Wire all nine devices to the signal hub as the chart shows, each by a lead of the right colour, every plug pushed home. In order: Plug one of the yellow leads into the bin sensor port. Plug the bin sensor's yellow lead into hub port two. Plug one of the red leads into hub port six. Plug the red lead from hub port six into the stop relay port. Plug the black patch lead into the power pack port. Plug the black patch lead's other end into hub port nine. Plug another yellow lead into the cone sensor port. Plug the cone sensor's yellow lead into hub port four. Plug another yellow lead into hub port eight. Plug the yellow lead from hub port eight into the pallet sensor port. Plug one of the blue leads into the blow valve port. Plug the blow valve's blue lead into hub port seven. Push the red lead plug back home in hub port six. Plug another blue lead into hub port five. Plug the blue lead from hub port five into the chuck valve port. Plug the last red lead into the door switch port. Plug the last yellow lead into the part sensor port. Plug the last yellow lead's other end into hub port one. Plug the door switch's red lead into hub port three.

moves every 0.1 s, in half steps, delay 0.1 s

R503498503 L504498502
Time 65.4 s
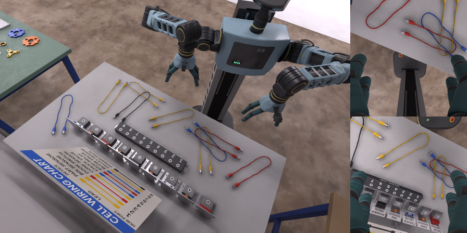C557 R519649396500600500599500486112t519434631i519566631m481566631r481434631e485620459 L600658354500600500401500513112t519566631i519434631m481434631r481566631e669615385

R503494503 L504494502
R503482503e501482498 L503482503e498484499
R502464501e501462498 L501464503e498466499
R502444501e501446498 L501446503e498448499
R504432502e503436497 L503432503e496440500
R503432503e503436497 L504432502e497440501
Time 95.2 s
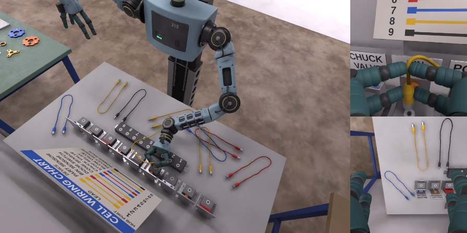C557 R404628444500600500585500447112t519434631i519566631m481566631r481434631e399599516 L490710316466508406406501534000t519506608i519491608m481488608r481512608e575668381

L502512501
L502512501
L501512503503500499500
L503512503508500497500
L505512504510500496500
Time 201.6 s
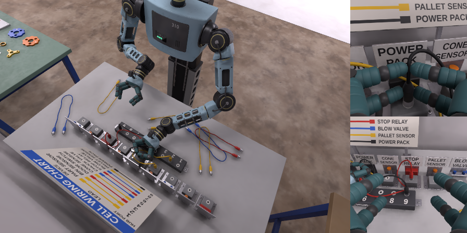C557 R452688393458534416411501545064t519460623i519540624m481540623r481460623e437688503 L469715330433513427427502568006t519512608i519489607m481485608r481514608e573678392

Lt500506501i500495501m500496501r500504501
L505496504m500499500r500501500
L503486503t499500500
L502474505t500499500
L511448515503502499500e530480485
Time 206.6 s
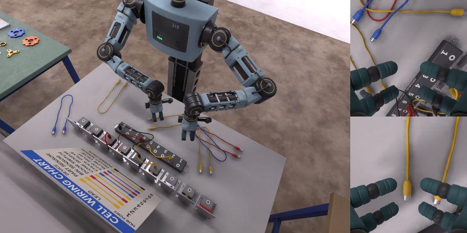C557 R489723395500600501527501404025t519479609i519521609m481520609r481479609e430660443 L528695355500600500497500400025t519521609i519480609m481480609r481520609e600644380

hold
hold
L498498504
R498500504
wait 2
R498514504498502499500
R498528504498504499500
R497544503498508499500
R498552504498508499500
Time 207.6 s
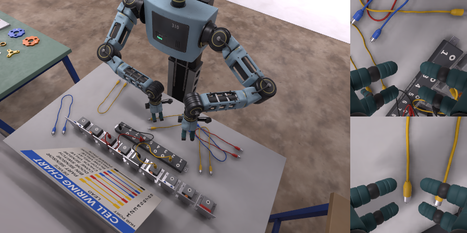C557 R489725395500600500526500404025t519479609i519521609m481520609r481479609e430661443 L528695355500600500497500400025t519521609i519480609m481480609r481520609e600644380

R496550505499508502500
R498542506
R498530504
R501520503498500499500t500505500i500495500m500495500r500504500
R501512503
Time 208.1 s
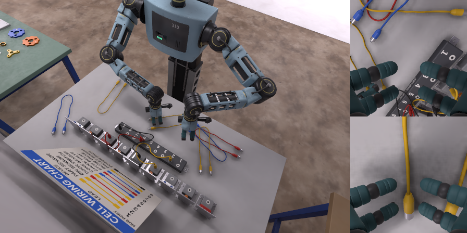C557 R488734395499600500522500402025t519479609i519521609m481520609r481479609e432664445 L528695355500600500497500400025t519521609i519480609m481480609r481520609e600644380

R499506502t500505500m500495500r500504500
R499504502t500505500i500495500m500495500r500504500
Rt500504500i500495500m500495500r500504500
R499506502t500504501r500504501
Rt500504501i500496501m500501501r500499501
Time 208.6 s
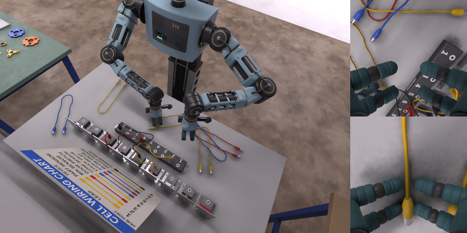C557 R488735395500600499522499403011t519487608i519514608m481513609r481484608e432665445 L528695355500600500497500400025t519521609i519480609m481480609r481520609e600644380

R498506504t500504501i500496501
Rt500504501i500496501
R498508504t500504501i500496501
Rt500504501i500496501
Rt500501499i500497499m500497499r500503499
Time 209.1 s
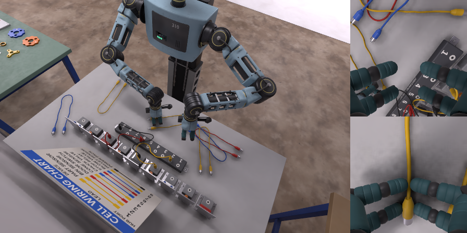C557 R489735395500600499522499403001t519492609i519510609m481514609r481484608e432665445 L528695355500600500497500400025t519521609i519480609m481480609r481520609e600644380

Rt500505495i500491493m500490493r500510494
R499510502t500509492i500485488m500484489r500516489
Rt500511492i500484487m500484488r500516488
Rt500510493r500515489
hold
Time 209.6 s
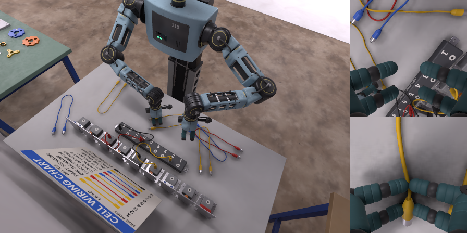C557 R489736395500600499522499403000t519493607i519508607m481511607r481487607e432665445 L528695355500600500497500400025t519521609i519480609m481480609r481520609e600644380

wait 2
R498498504
R500488504
R503470512500504500500
R509452525500512500500 L498498506
R519450547503526499500 L489498511
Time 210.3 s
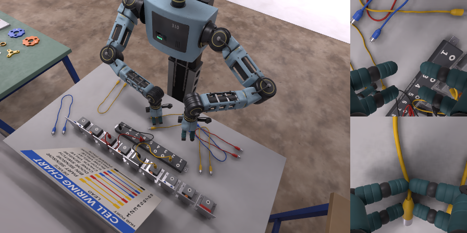C557 R489733396500600499521499402000t519493608i519508608m481511608r481487607e432665445 L528695355500600500497500400025t519521609i519480609m481480609r481520609e600644380

R530458567504538500500e490506513 L476500516499498502500
R537470576505550498500 L449514522498492504500
R537480576504556500500 L422530530497486507500
R534486573503558499500 L398548546497482507500
R533488570502560501500 L385560562498482506500
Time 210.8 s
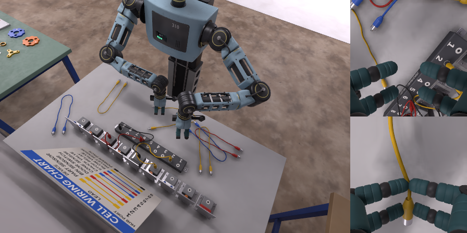C557 R495726409501600501492501400000t519493608i519508608m481512608r481487607e430667448 L519698358498600499501499400025t519521609i519480609m481480609r481520609e595648378

R533486570499560502500 L382568578499484502500
R535486571499558502500 L387574589501486498500
R536484574497550501500 L397582589502488496500
R536484574497542501500 L410586584502490496500
R528488562e513518514 L433576565502494496500
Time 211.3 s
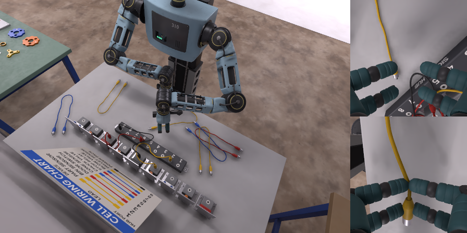C557 R502723423500600500454500411000t519493608i519508608m481512608r481487607e432673454 L497712373498600499512500401025t519521609i519480609m481479609r481520609e576663377

R522492546 L457560545
R512496527500506500500 L479538524
hold
hold
hold
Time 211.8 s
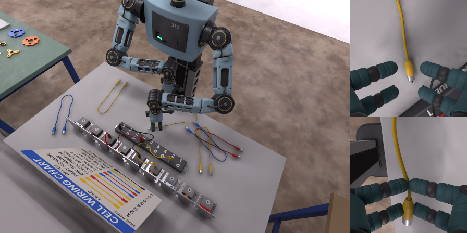C557 R505722430500600499447500416000t519493608i519508608m481512608r481487607e434676456 L490722380500600500514500401025t519521609i519480609m481479609r481520609e566669380

hold
L501514503500492500500
L503528503500486500500
L502546505500476500500
L504554506500472500500
L502552505500476500500
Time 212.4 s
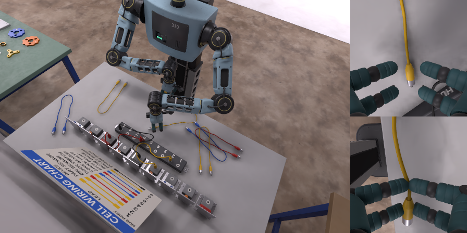C557 R506722430500600500446500416000t519493608i519508608m481512608r481487607e434676456 L490726380500600500520500402025t519521609i519480609m481479609r481520609e566671382

L503544503
L501532503
L501522503t500495500i500505500m500505500r500495500
L499512502
L501508503t500495500i500505500m500505500r500495500
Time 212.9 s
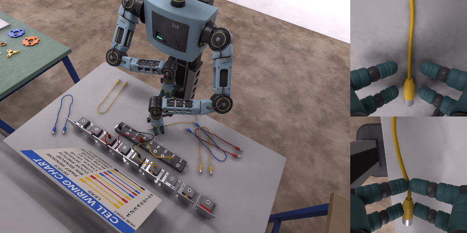C557 R506722430500600500447500416000t519493608i519508608m481512608r481487607e434676456 L490734381500600500530500405023t519520609i519480609m481480609r481520609e566673384

Lt500495500i500505500m500505500r500495500
Lt500495500i500505500m500505500r500495500
L501506503t500495500i500505500m500505500
Lt500496500i500505500m500499500r500501500
Lt500496500i500505500
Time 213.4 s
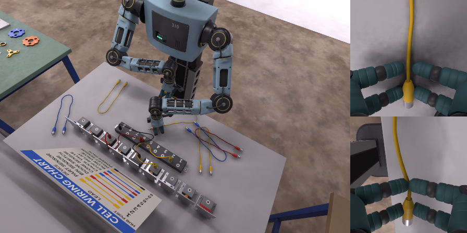C557 R506722430500600499447500416000t519493608i519507607m481512608r481487607e434676456 L490735381500600500530500405007t519511609i519488609m481486609r481514609e567673384

Rt500510492 L500508500t500496501i500504501
Lt500496501i500504501m500499501r500501501
Lt500499499i500502499m500502499r500498499
Lt500495496i500509494m500510495r500491495
L501510503t500491492i500515488m500515489r500485489
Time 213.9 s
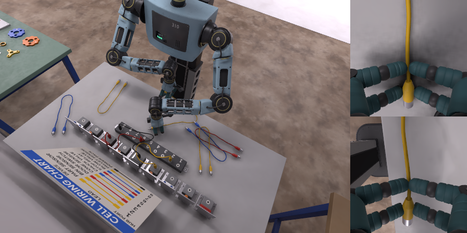C557 R506722430500600499447500415000t519493608i519508608m481512608r481487607e434676456 L490735381500600500530500405001t519508609i519491609m481485609r481515608e566673384

Lt500490492i500516487m500516488r500484488
Li500515488r500485489
L501506503m500514489
hold
hold
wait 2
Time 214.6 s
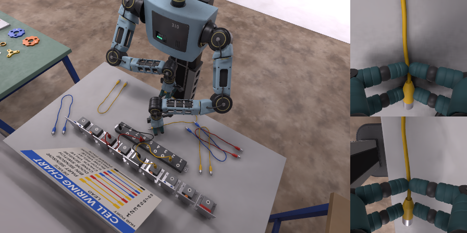C557 R506722430500600499447500416000t519493608i519508608m481512608r481487607e434676456 L490736381500600500530500405000t519507607i519492607m481488607r481512607e566673384

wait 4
R494492498 L502496501
R486484492 L503486499499498502500
R469464480497498492500 L505464493502492510500
R454450470491496481500 L507444490506484518500
R438440463483494463500 L506440492511472531500
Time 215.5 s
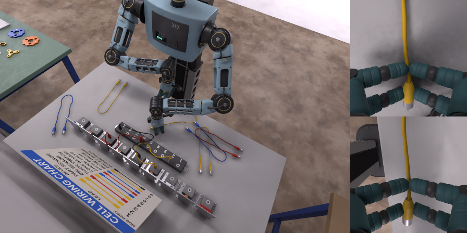C557 R503719428502600499447500415000t519493608i519508608m481512608r481487607e433675456 L491733380497600501532502405000t519507607i519492607m481488607r481512607e568673384

R428436459476494449500 L502448494515462541500
R424438459470496442500 L502458496519454547500
R424442459466498438500 L502462496520450550500
R427446463463502439500 L503466497523448549500
R429450463462506441500 L503468497525448549500
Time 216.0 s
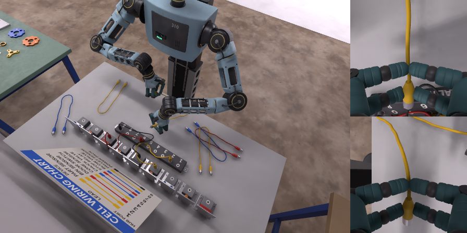C557 R490707419537591483450504413000t519493608i519508608m481512608r481487607e412669472 L490723378468595507554524419000t519506606i519494607m481488607r481512607e582670386

R430454466461512442500e441446629 L503470499527448550500t500492494
R430456466461518442500 L503472497527450550500e575472534
R430458464461524442500 L503472497527450548500
R430460464462530445500i500486488 L505474498527450548500i500513489
R431464462463538448500 L504474500529450549500
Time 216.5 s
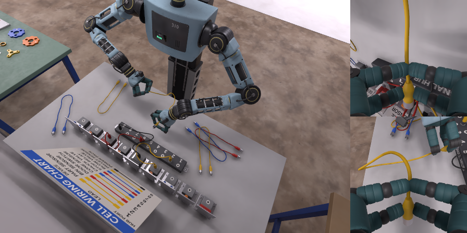C557 R477697412566562458444504417000t519495607i519507608m481511608r481487607e400660497 L490717378437577506564557448000t519506606i519494607m481488607r481512607e598666393

R431466462466544451500 L505474498529450549500
R431470462471552455500 L506474496530452547500m500515489
R433474463474558459500 L506474496532452548500
R437480465481564464500 L507474494532454548500
R445482466485566468500 L510476491531454550500r500485489
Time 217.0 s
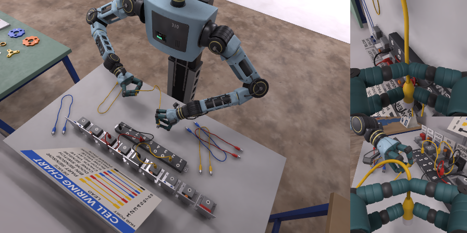C557 R464689403563529428423509437000t519495607i519507608m481512608r481487607e401656511 L490711377415552494552584484000t519506606i519494607m481488607r481512607e607662401

R453482467489566476500 L512478488531454550500
R457484469493566482500 L512484481532454548500
R459488470497568488500 L509492478532456548500
R462492471501570492500 L506502476532456548500
R468494473504568500500 L499506476533456551500
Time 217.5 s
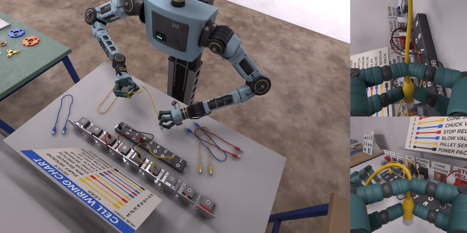C557 R454685396528516405405519475000t519495607i519507608m481512608r481487607e400655511 L492707373407525475522596516000t519505606i519495607m481488607r481512608e611661404

R472494473507568505500t500508494 L495510476533458551500
R475494472508568512500 L493510475535458552500
R475492468507568518500 L492512473535458552500
R472488462507564525500 L493510471535458552500
R471486460507560529500e558564405 L494508469535460552500
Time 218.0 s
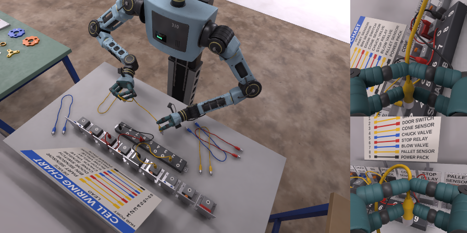C557 R447683389482518403403514521000t519495607i519507609m481512608r481487607e404665500 L491708367413502451480589540000t519505606i519495607m481488607r481512608e605669408

R472484464507546525500i500485486 L494506467536460554500
R477486473506530518500 L497506466536460554500
R485490483 L497506466538462553500
L498504464539462551500e446542529
R496496498 L500504463541464552500e445536527
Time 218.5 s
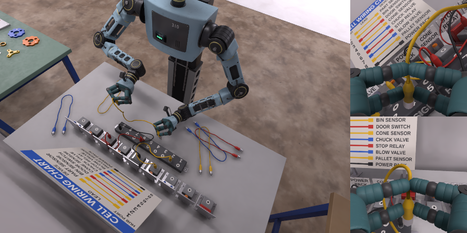C557 R441680383457518412410500544000t519495607i519507609m481512608r481487607e412673486 L490710359431488428439562549000t519505606i519495607m481488607r481512608e595680415

R499498502500502500500 L502504460541466552500
L502506455544468551500
L502506449546470550500
L499506441545474547500
L495504435541480541500
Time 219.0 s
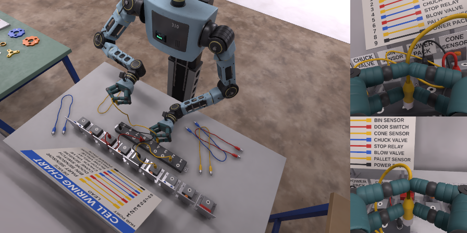C557 R441680383456518412411500545000t519495607i519507609m481512608r481487607e412673486 L491711349453492412413521544000t519505606i519495607m481488607r481512608e585687420

L490502441530486528500
L490500452517492516500
L492500473
L497498488
hold
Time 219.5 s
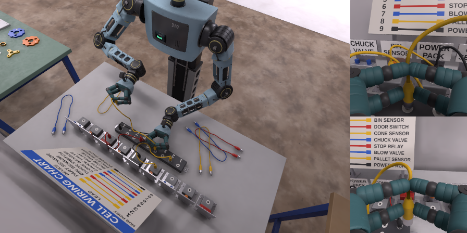C557 R441680383456518412411500545000t519495607i519507609m481512608r481487607e412673486 L489712339461499408408500539000t519505606i519495607m481488607r481512608e577689420

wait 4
L502500501
hold
hold
hold
L503498499
hold
L503502497502502501500
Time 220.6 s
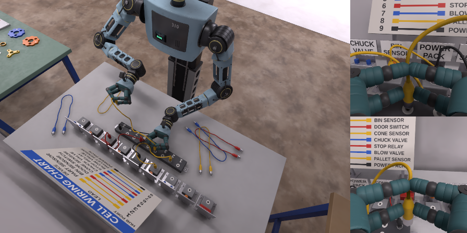C557 R441680383456518412411500545000t519495607i519507609m481512608r481487607e412673486 L489712339461500408408500539000t519506606i519495607m481488607r481512608e577689420

L503506499
L502510501
L501512503500500500500
L501514503
L503516503
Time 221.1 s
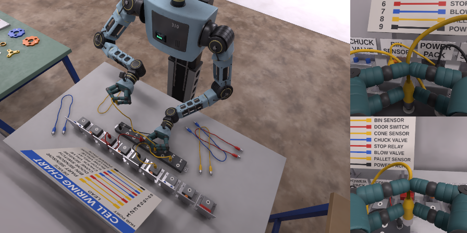C557 R441680383456518412411500545000t519495607i519507609m481512608r481487607e412673486 L489713338461500408408499539000t519506607i519495607m481488607r481512608e577689420

L503518503
L502520501
R501500498 L502520501
L502518501
L502510501
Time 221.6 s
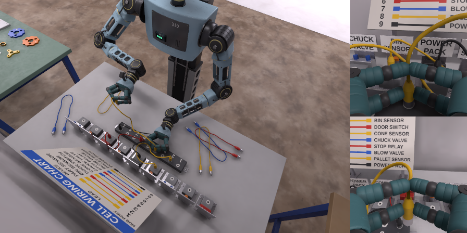C557 R441680383456518412411500545000t519495607i519507609m481512608r481487607e412673486 L489715338461500408408499539000t519506607i519495607m481488608r481512608e576689419

L503504503
L504502502
hold
hold
hold
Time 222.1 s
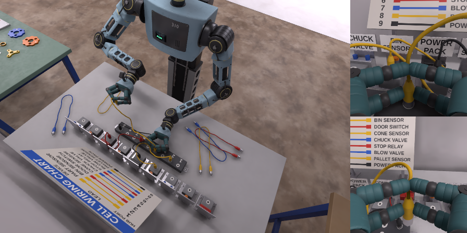C557 R441680383456518412411500545000t519495607i519507609m481512608r481487607e412673486 L489715338461501408408499539000t519506607i519495607m481488608r481512608e576689420

L502500501t500492494
Lt500497497i500507494m500510493r500490493
Lt500507500i500495499m500500498r500500498
L502500501t500512502i500486502m500492501r500507501
Lt500511502i500484502m500491501r500508501
L501498503t500511502i500486502m500491501r500508501
L502498505t500506501i500494501m500495501r500505501
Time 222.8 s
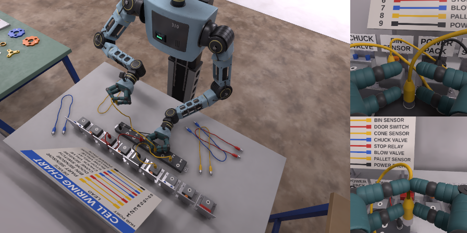C557 R441680382456518412411500545000t519495607i519507609m481512608r481487607e412673486 L490715338461500408408499539018t519517608i519483609m481482608r481518609e576689420

L503498508t500503500m500499500r500502500
L507498514
R502498501 L510496524m500501500r500499500
R503498493 L520494545e529494519
R506498481 L528488566502500501500e544490529
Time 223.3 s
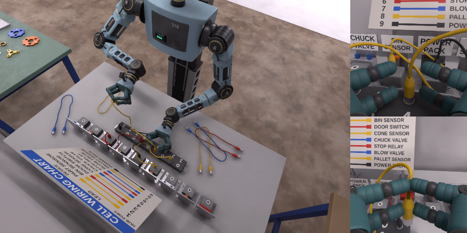C557 R441680382456518412411500545000t519495607i519507609m481512608r481487607e412673486 L491715341461500408408499539026t519521609i519479609m481479609r481521609e578689421

R513496460497498503500 L535476578514504504500
R519496434496494505500 L538462575527510509500
R526506407491484511500 L535452556536512513500
R530520387487474516500 L533444536538510514500
R532540379486470513500 L531436513535502508500
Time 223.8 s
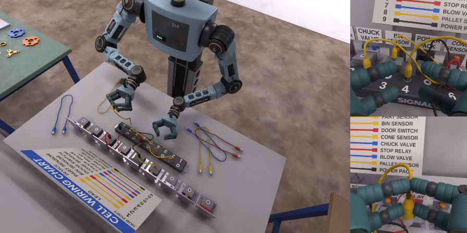C557 R444680371459513410409498541000t519495607i519507609m481512608r481487607e415675478 L497709354456512411410490543026t519521609i519479609m481479609r481521609e590685428

R532558379488472508500e536498430 L532430502532496502500t500505502i500495502m500495502r500505502
R528578388491476501500e545500430 L524424504525486491500t500516511i500482513m500482513r500518513
R526592402498482495500 L517422511519480480500t500516513i500485513m500484513r500516513
R519600425501488492500 L507424525512474471500t500511510
R514598447504492491500 L500430535505474467500t500506505i500493505m500493505r500507505
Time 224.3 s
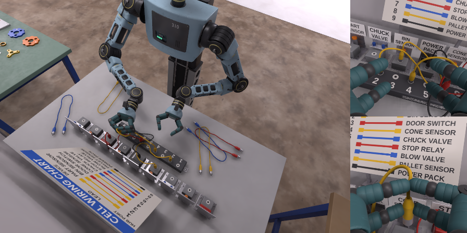C557 R450694347473505404404497527000t519495607i519507609m481512608r481487607e424675465 L503696355463531412407485533055t519536620i519465620m481465620r481535620e596681427

R508580471 L508448532498478473500m500496503r500504503
R504558486 L517466522495484481500
R502534496 L519482512
hold
L506498502498496499500
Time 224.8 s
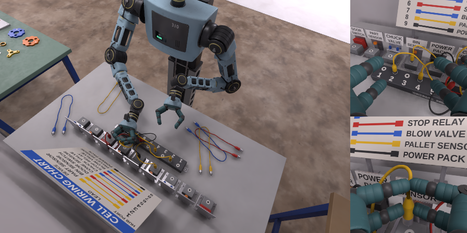C557 R451707341476507403403500524000t519495607i519507609m481512608r481487607e432677459 L506687359479535409402500522063t519540623i519460623m481460624r481540624e589686429

R499502502
hold
hold
hold
R499500502
R499504502499500502500
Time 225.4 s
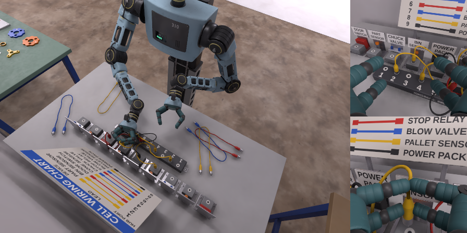C557 R451707341476508403403500524000t519495607i519507609m481512608r481487607e432677459 L506687359481534408402500521064t519540623i519460623m481460624r481540624e588686429

R498508504
R498512504500500504500
R500514504
R501514503500498504500
R499514502
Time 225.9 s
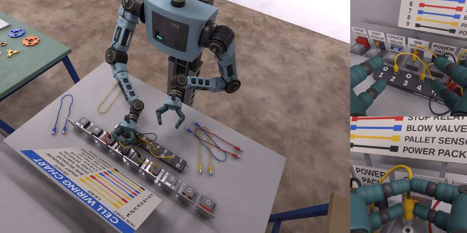C557 R451710341476508403403498524000t519495607i519507609m481512608r481487607e433677459 L506687359481534408402500521064t519540623i519460623m481460624r481540624e588686429

R499512502501500503500
R499512502
R501512503
R500512504502500501500
R500512504505500498500
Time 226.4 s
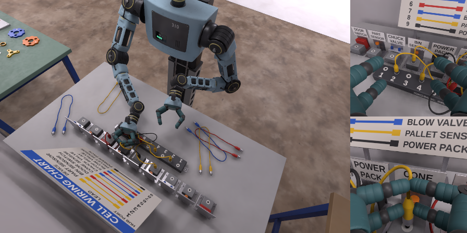C557 R451712341476508403403496524000t519495607i519507609m481512608r481487607e434677458 L506687359481534408402500521064t519540623i519460623m481460624r481540624e588686429

R500512506510500498500
R500514506510500498500m500484487
R501516507e496498498
R501518507r500515489
R500520504503500499500 L499498502
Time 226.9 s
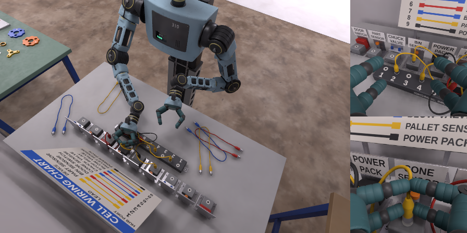C557 R451714342476513404403496524000t519495607i519507609m481511609r481487607e434677458 L506687359481534408402500521064t519540623i519460623m481460624r481540624e588686429

hold
hold
R500506504
R500502504
R500500504
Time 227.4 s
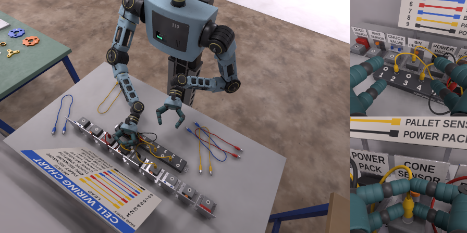C557 R451716342476514404403496524000t519495607i519507609m481511609r481487608e434677458 L506687359481534408402500521064t519540623i519460623m481460624r481540624e588686429

hold
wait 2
R498500504
R499500502t500504497i500490491m500489491r500511492
Rt500494500i500502497m500499497r500501498
Rt500488502i500512500m500508500r500493501
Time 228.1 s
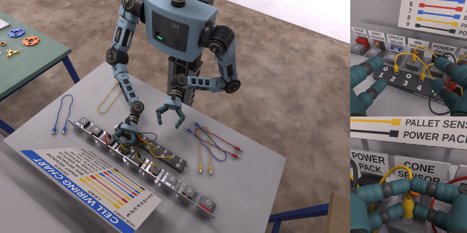C557 R451716342476514404403496524000t519495607i519507609m481512609r481487608e434677458 L506687359481534408402500521064t519540623i519460623m481460624r481540624e588686429

Ri500514501m500509500r500492501
R500500504t500486502m500509500r500492501
R500498506t500493501m500505501r500496501
R501496507i500502500m500502500
R501486507
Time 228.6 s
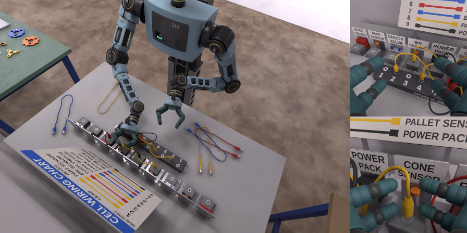C557 R451716342476514404403496524025t519479609i519520609m481521609r481479609e434677458 L506687359481534408402500521064t519540623i519460623m481460624r481540624e588686429

R502472510t500501500m500499500
R505446519
R508426538498498499500
R515422572499490497500e435494557
R523428601497484492500t500495501i500505501m500505501r500495501e422490578
